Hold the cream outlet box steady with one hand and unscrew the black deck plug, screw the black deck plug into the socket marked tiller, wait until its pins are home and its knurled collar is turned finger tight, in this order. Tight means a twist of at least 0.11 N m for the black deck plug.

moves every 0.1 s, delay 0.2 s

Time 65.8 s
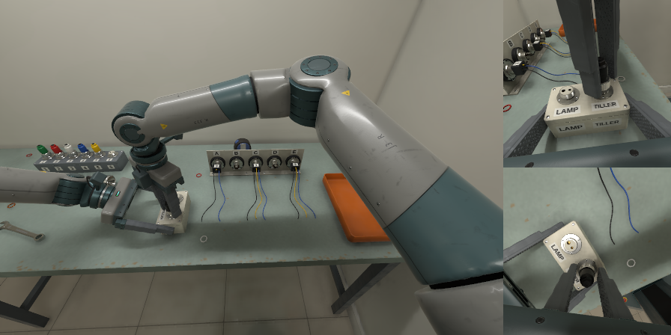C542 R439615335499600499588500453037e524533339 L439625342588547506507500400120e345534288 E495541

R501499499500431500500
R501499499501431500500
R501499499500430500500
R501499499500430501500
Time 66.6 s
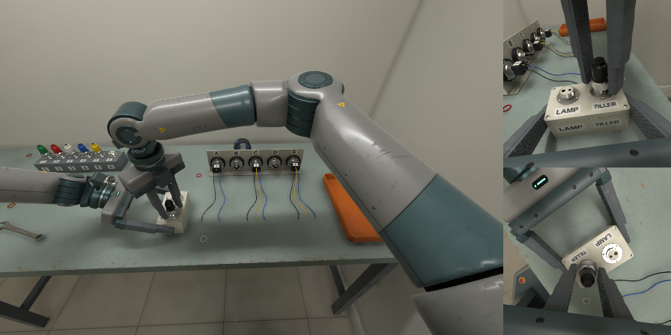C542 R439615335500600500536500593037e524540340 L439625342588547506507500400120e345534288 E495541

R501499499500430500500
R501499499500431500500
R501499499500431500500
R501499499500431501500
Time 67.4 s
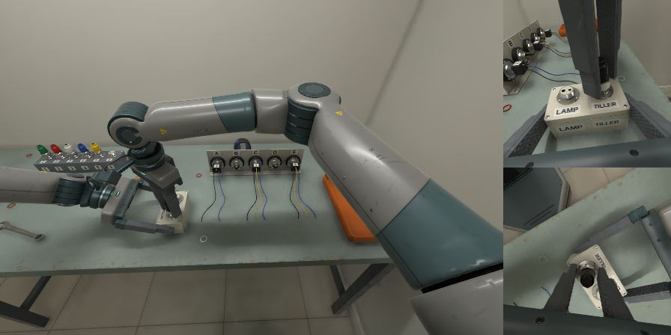C542 R439615335500600500409500542037e524545341 L439625342588547506507500400120e345534288 E495541

R501499499500431500500
R501499499500431500500
R501499499500431500500
R501499499500431500500
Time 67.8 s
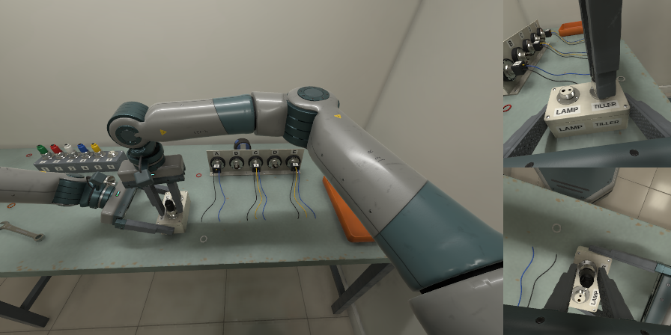C542 R439615335500600500407500464037e524547341 L439625342588547506507500400120e345534288 E495541

R501499499500430500500
R501499499500434500500
R501499499500453501500
R501499499500475501500
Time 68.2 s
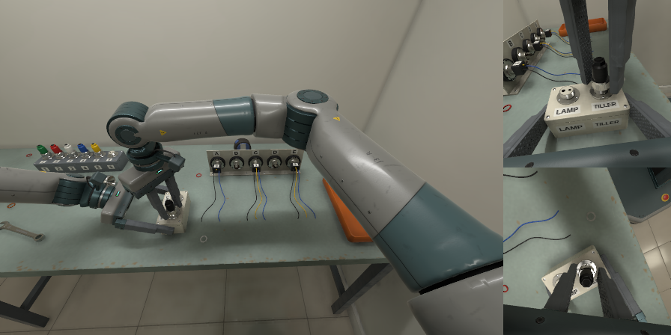C542 R439615335500600500461500408037e524548341 L439625342588547506507500400120e345534288 E495541

R501499499500491500500
hold
hold
hold
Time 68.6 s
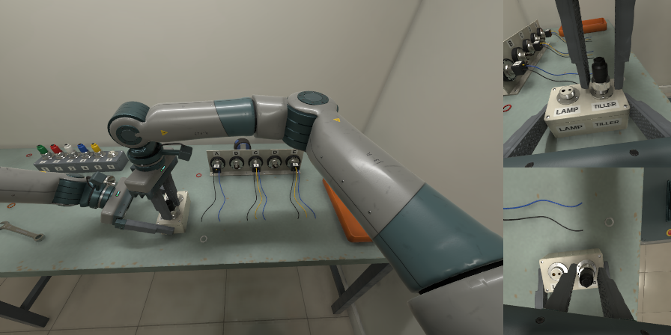C542 R439615335500600499483500402037e524549341 L439625342588547506507500400120e345534288 E495541

R502500500
R502500500501500501463
hold
hold
hold
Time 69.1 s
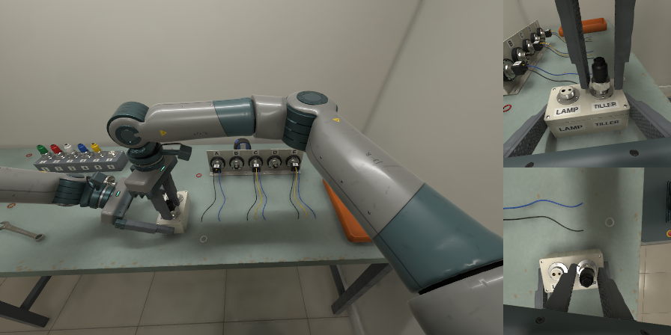C542 R439615336500600500482500402027e524549341 L439625342588547506507500400120e345534288 E495541

hold
R501500499
R501501499
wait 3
R501501499500504500500
R501501499500523500500
R501501498500544500500e497495499
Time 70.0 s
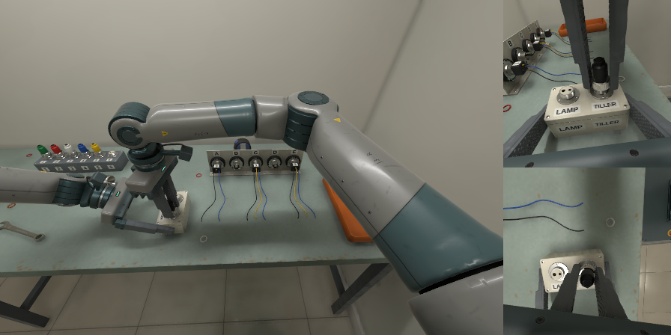C542 R439615336500600500482500402027e524549341 L439625342588547506507500400120e345534288 E495541

R501501498500561500500
R502501498500568500500
R502501498500570500500
R502501498500570500500
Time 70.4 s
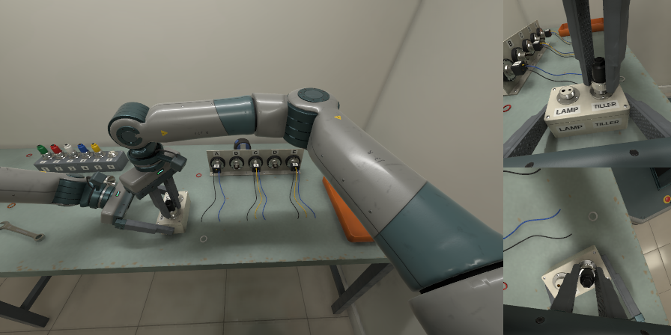C542 R439615336500600500431500428027e524547341 L439625342588547506507500400120e345534288 E495541

R502501498500570500500
R502501498499570500500
R502501497499570500500
R502501497499571500500
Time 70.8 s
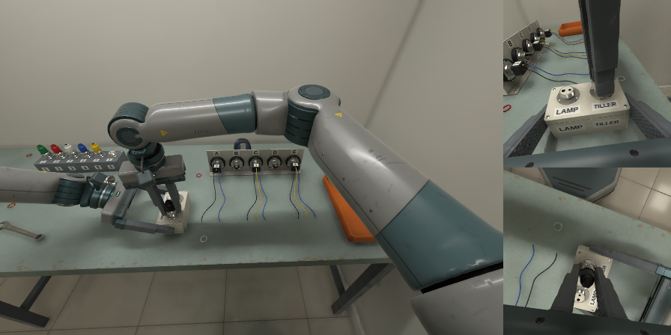C542 R439615336500600501400500500027e524545341 L439625342588547506507500400120e345534288 E495541

R501501497500571500500
R501501497500571500500
R501501497500570500500
R501501497500570501500
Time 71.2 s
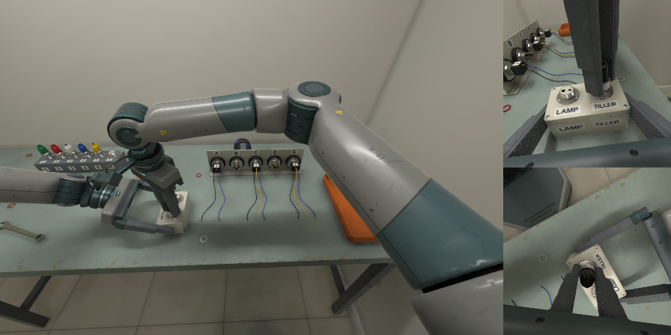C542 R439615336500600501431500572027e524544340 L439625342588547506507500400120e345534288 E495541

R501501497500570501500
R500501497500571501500
R500501497500571501500
R500501497500571501500
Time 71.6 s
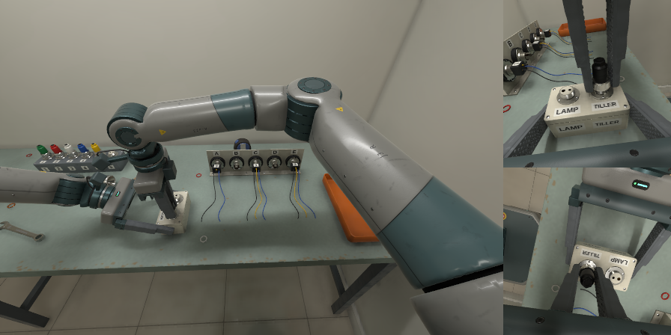C542 R439615335500600501514499599027e524542340 L439625342588547506506500400120e345534288 E495541

R500501497500570501500
R500501498499570501500
R500501498499570500500
R500501498499570500500
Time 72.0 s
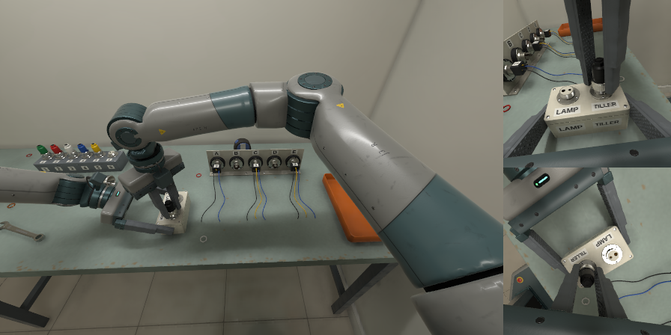C542 R439615336500600501575499566027e524539340 L439625342588547506506500400120e345534288 E495541

R500501498500571501500
R500501498500571501500
R500501499500571501500
R500501499499570501500
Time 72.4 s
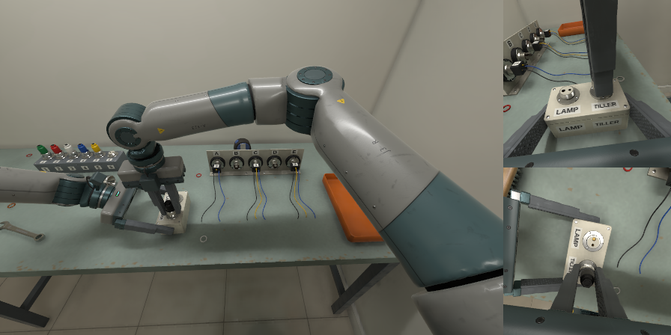C542 R439615336500600501600500491027e523537339 L439625342588547506506500400120e345534288 E495541

R501501499500570501500
R501501499500567501500
R501501499500548500500
R501500499500527500500
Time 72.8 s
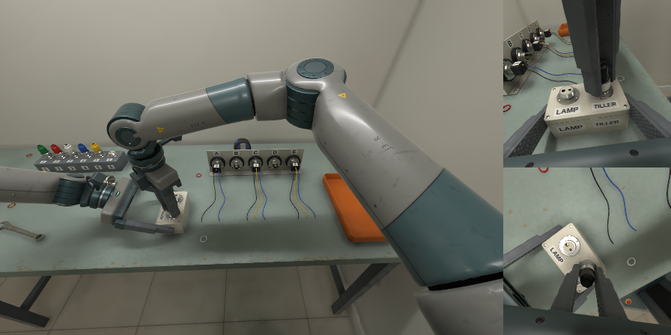C542 R439615336500600501563500423027e523533339 L439625342588547506506500400120e345534288 E495541

hold
hold
hold
hold
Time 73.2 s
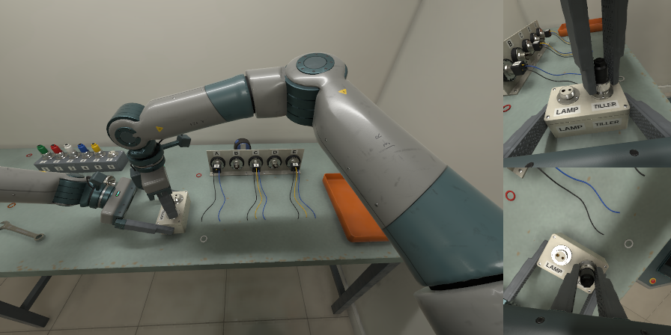C542 R439615336500600500544500410027e523532338 L439625342588547506506500400120e345534288 E495541

R501500499500500501514
R501500499500500501510
R501500499
R501499499500500500500
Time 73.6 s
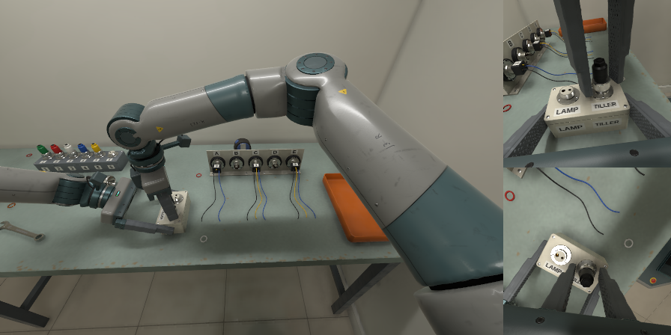C542 R439616336500600500544500410039e523532338 L439625343588547506507500400120e345534288 E495541

R501499499500488500500
R501499499500465500500
R501499499500445500500
R501499499500433500500
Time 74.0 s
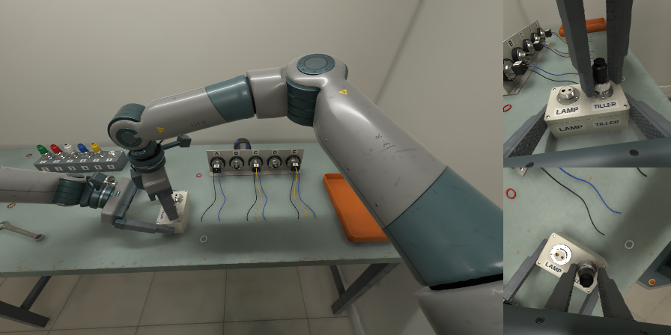C542 R439616335500600500555500417037e523533338 L439625342588547506507500400120e345534288 E495541

R501499499500429500500
R501499499501428500500
R501500499501428500500
R501499499501428500500
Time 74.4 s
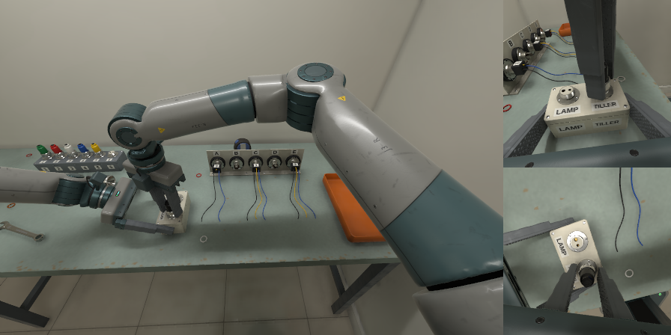C542 R439616335500600500598500481037e523537339 L439625342588547506507500400120e345534288 E495541

R501499499500428500500
R501499499500428500500
R501499499500428500500
R501499499500428500500
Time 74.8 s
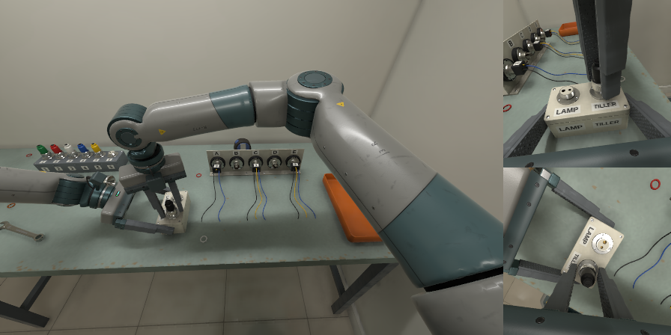C542 R439616335500600500580500560037e524540340 L439625342588547506507500400120e345534288 E495541

R501499499500428500500
R501500499500428500500
R501499499500428500500
R501499499500428500500
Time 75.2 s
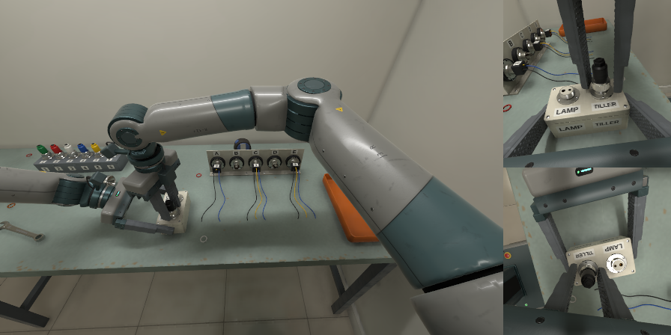C542 R439616335500600500510500599037e524543340 L439625342588547506507500400120e345534288 E495541

R501499499500428500500
R501499499500428500500
R501499498500428500500
R501499499500428500500
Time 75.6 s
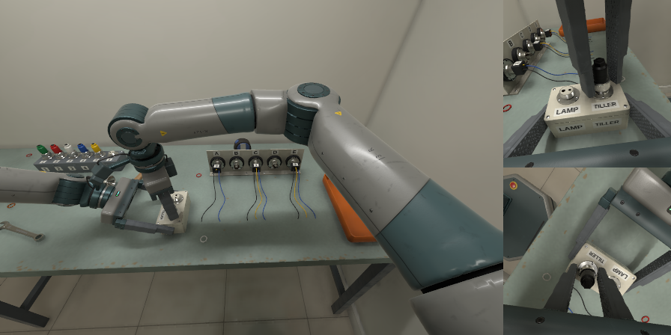C542 R439616335500600500433500574037e524545341 L439625342588547506507500400120e345534288 E495541

R501499499500428500500
R501499499501428500500
R501499499501440500500
R501499499500462500500
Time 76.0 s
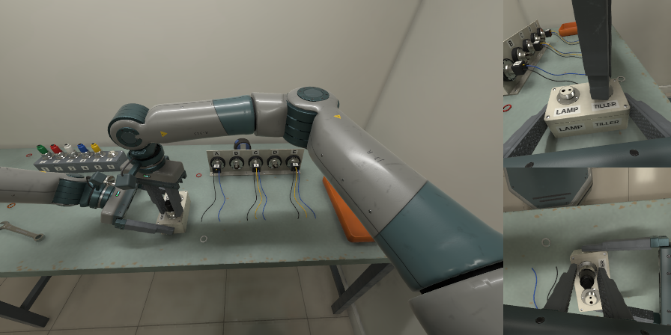C542 R439616335500600500400500500037e524547341 L439625342588547506507500400120e345534288 E495541

hold
hold
R501499499500499500463
hold
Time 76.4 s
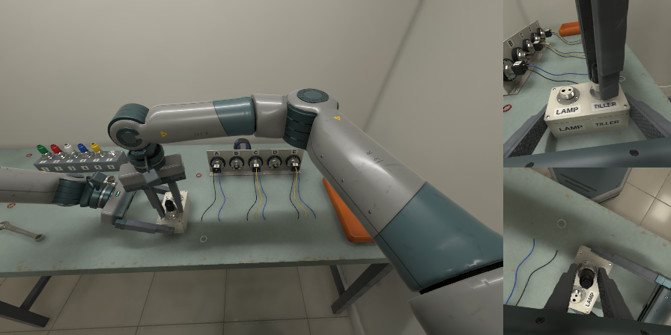C542 R439616335500600500405500468037e524548341 L439625342588547506507500400120e345534288 E495541

hold
hold
R501499498500513500500
R501499498500535500500e498496499
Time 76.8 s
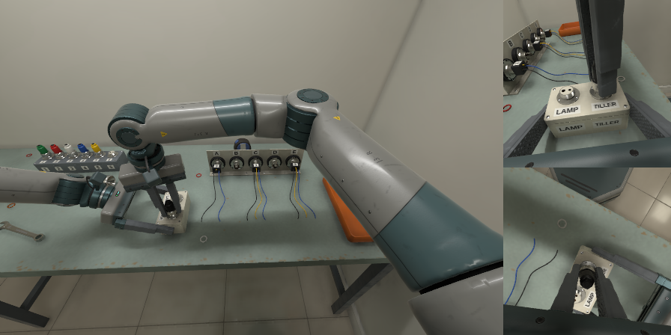C542 R439616335500600500405500467027e524548341 L439625342588547506507500400120e345534288 E495541

R501499499500556500500
R501499499500567500500
R501499499500571500500
R501499499500572500500
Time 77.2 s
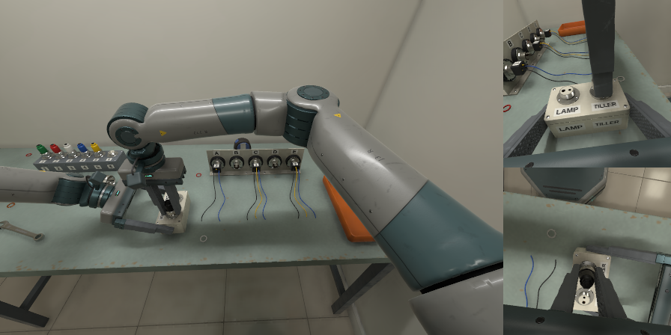C542 R439615335500600500402500518027e524545341 L439625342588547506507500400120e345533288 E495541

R501499499500572500500
R502499499500572500500
R502499499500572500500
R502499499500572500500
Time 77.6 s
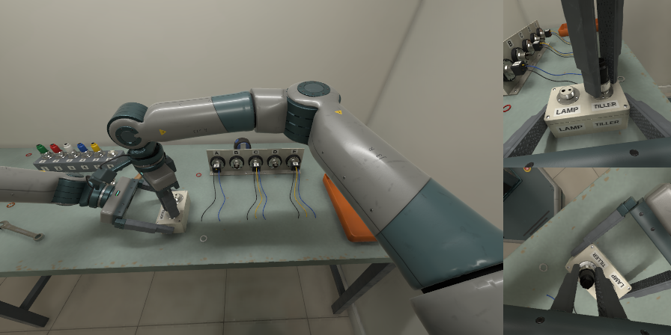C542 R439615335500600500447500585027e524544340 L439625342588547506507500400120e345533288 E495541

R502499498500572500500
R502499498500572500500
R502499498500572500500
R501499498500572500500
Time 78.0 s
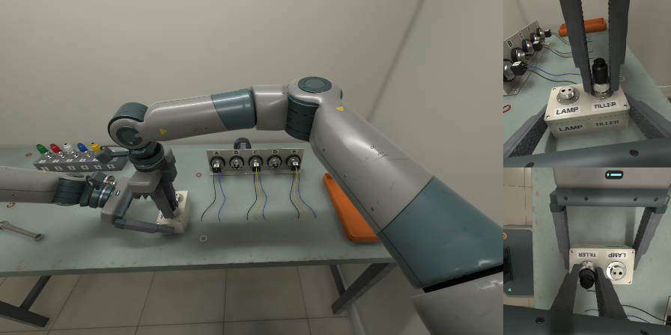C542 R439615336500600500527500596027e524541340 L439625342588547506507500400120e345533288 E495541

R501499498500572500500
R501499498500572500500
R501499498500572500500
R501499497500572500500
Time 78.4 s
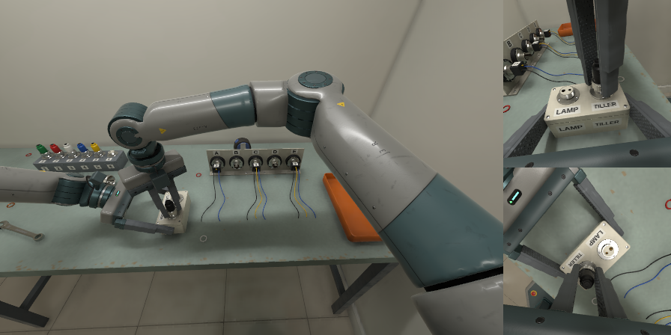C542 R439615336500600500589500545027e524539340 L439625342588547506506500400120e345533288 E495541

R501499497500572500500
R501499497500572500500
R500499498500572500500
R500499498500572500500
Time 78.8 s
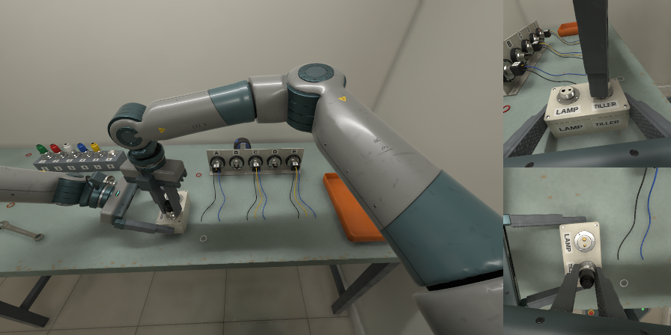C542 R439615336500600501593500464027e523535339 L439625342588547506506500400120e345533288 E495541

R500499498500560501500
R500499498500538501500
hold
hold
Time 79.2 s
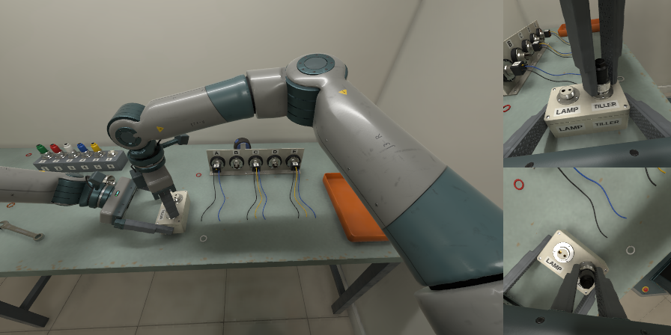C542 R439615336500600500547500412027e523532338 L439625342588547506506500400120e345533288 E495541

hold
hold
R500499498500499500515
R500499498500499500510
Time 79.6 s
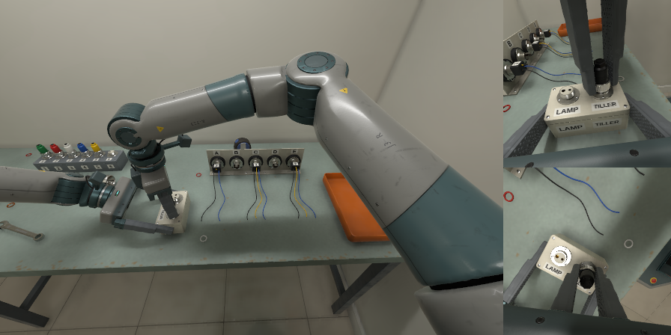C542 R439615336500600500543500410027e523532338 L439625342588547506506500400120e345533288 E495541

R501499499500496500500
R501499500500477500500
R501499500500454500500
R501499500500437500500
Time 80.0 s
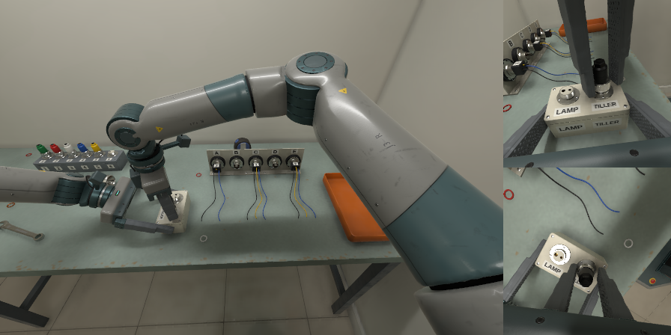C542 R439615335500600500555500416037e523532338 L439625342588547506507500400120e345533288 E495541

R501499499500430500500
R501499499500429500500
R501499499500428500500
R501500499500428500500
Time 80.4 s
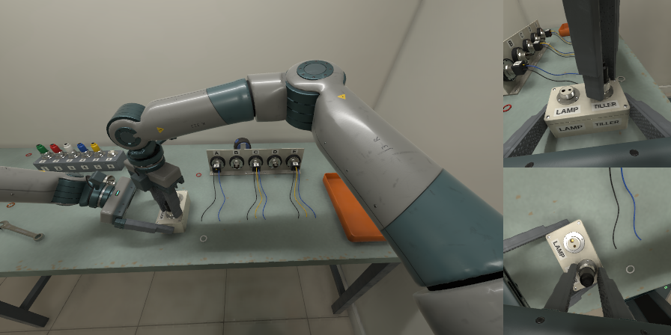C542 R439615335500600500598500481037e523536339 L439625342588547506507500400120e345533288 E495541

R501499500500428501500
R501499500500428501500
R501499499500428500500
R501499499500428500500
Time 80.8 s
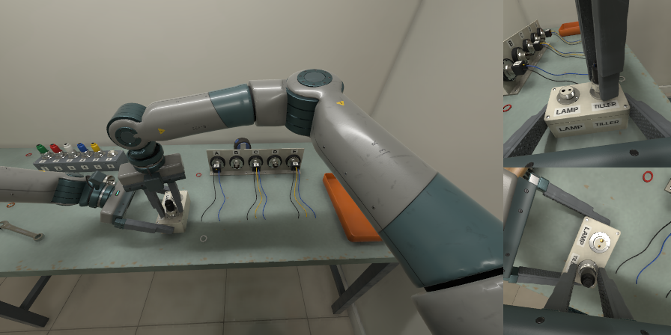C542 R439615335500600500580500560037e524540340 L439625342588547506507500400120e345533288 E495541

R501499499501428500500
R501499499500428500500
R501499499500428500500
R501499499500428500500
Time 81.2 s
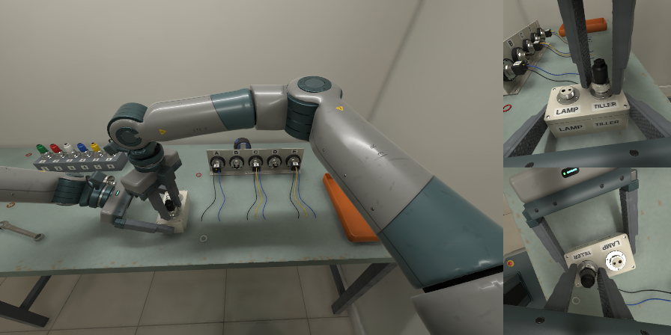C542 R439615335500600500510500600037e524542340 L439625342588547506507500400120e345533288 E495541

R501499499500428500500
R501499499500428500500
R501499499500428500500
R501499499500428500500e498502500
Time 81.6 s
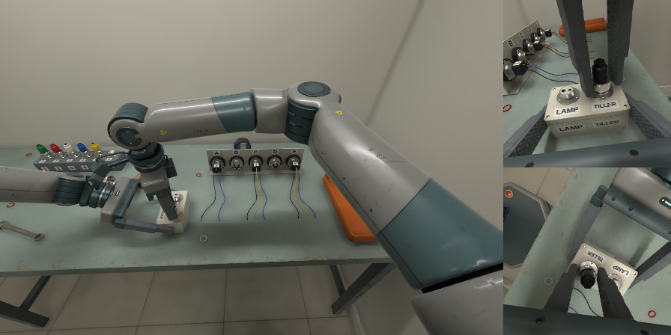C542 R439615335500600500441500581037e524545341 L439625342588547506507500400120e345533288 E495541

R501499500500428500500
R501499500500428500500
R501500499500432500500
R501499499500451500500
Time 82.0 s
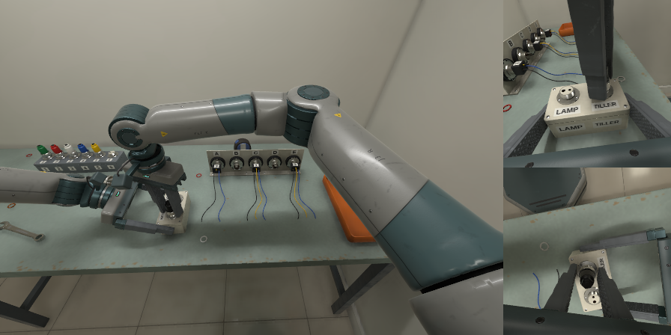C542 R439616336500600500400500500037e524546341 L439626342588547506507500400120e345534288 E495541

R501499499501473500500
hold
R501499499500498500463
R501499499500500500500
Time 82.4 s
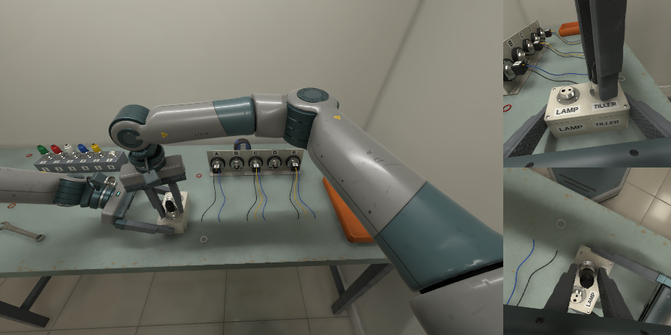C542 R439616336500600500405500468037e524547341 L439626342588547506507500400120e345534288 E495541

hold
hold
R501499499500504500500
R501499499500523500500
R501499499500545500500
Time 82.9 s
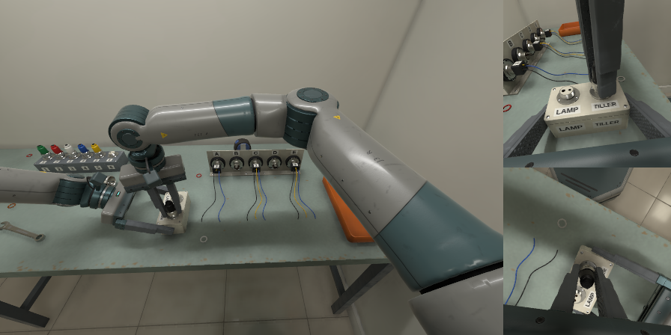C542 R439616336500600500405500468027e524547341 L439626342588547506507500400120e345534288 E495541

R501499499500563501500
R501499499500570501500
R501499499500572501500
R501499499500572500500
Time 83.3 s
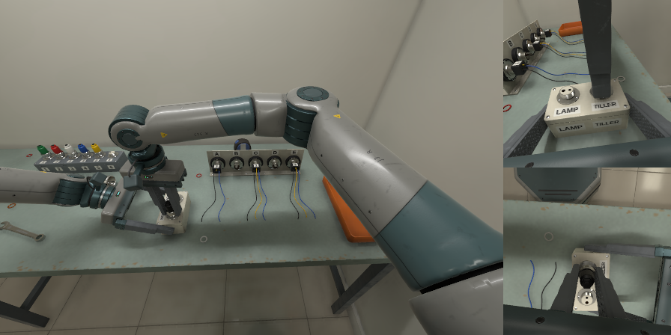C542 R439616335500600500404500528027e524546341 L439626342588547506507500400120e345534288 E495541

R501499499500572500500
R501499499500572500500
R501499499500572501500
R501499499500572501500
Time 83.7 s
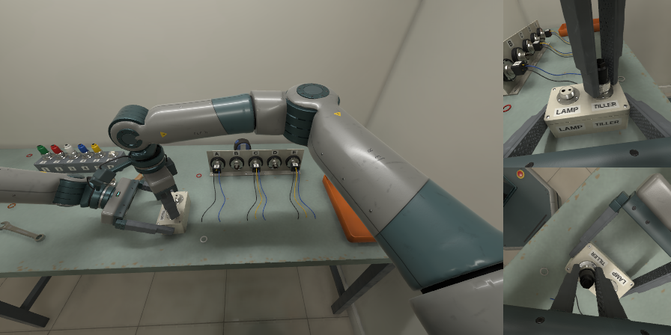C542 R439616336500600500456500590027e524545341 L439626342588547506507500400120e345534288 E495541

R501499499500572500500
R501499499500572500500
R501499499500572500500
R501499499500572500500
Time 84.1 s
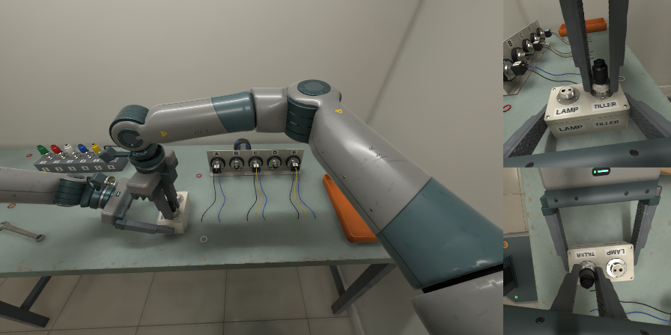C542 R439616336500600500537500593027e524543340 L439626342588547506507500400120e345534288 E495541

R501499499500572500500
R501499498500572500500
R501499498500572500500
R501499498500572500500
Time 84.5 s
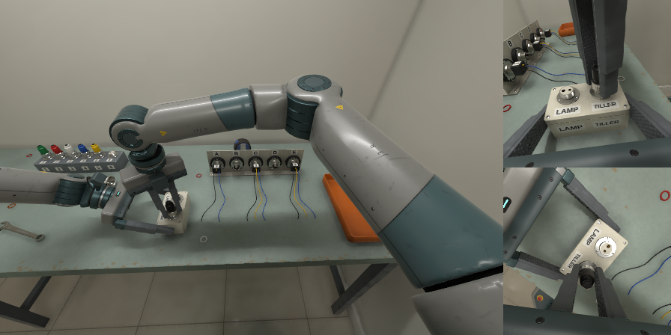C542 R439616336500600500594500535027e524540340 L439626342588547506507500400120e345534288 E495541

R501499498500572500500
R501499498500572500500
R500499498500572500500
R500499499500569500500e496487496
